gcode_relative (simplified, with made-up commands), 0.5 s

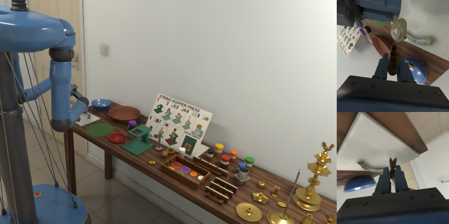R 396 31 65, 40 63 -67, -76 63 14, 15. L 474 71 132, 31 -74 -60, 40 68 -62, 24. Base. Camera -865 -1332 965, 80 42 -43, 50 -86 9

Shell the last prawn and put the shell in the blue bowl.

T1 G91 G1 X0.0 Y0.0 Z0.0 A0.0 B0.0 C0.0 S13.9
T2 G91 G1 X111.4 Y-22.3 Z-5.9 A12.5 B-2.3 C-5.2 S22.0
